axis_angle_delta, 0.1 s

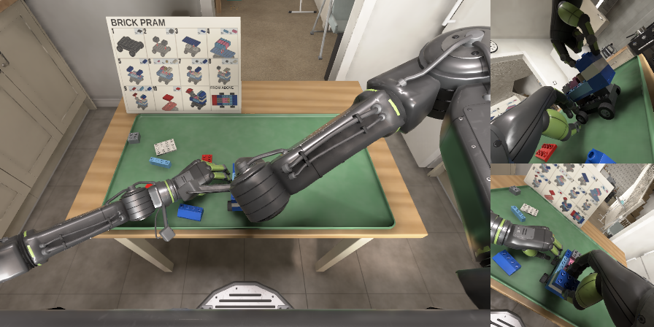R 343 2 121, -1 1 -100, 100 3 -1, 25, tips 16 25 124, 24 65 125, 6 65 124, -10 43 56, -22 42 51. L 421 62 34, 36 -60 -71, -37 60 -70, 13, tips 15 -33 125, 24 -60 126, 6 -60 125, -10 -40 66, -21 -39 59. Base. Head 0 55. Camera 94 1 594, 57 0 -82, 0 -100 0

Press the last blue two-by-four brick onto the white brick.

right position: -0.1 0.0 -0.1; rotation: -0.32 0.06 0.94 0.2; gripper: 1.0; thumb: 0.4 4.1 -1.8; index: -0.3 -2.1 -0.8; middle: -0.1 -1.6 -0.7; ring: 0.0 0.0 0.0; little: 0.1 0.0 0.0
left position: 0.0 0.0 -0.5; rotation: 0.90 0.37 0.22 0.7; gripper: 0.9; index: -0.1 0.8 -0.2; middle: 0.0 0.0 0.1; little: 0.0 0.0 0.0
base: 0.0 0.0 0.0
head: 0.1 -0.1
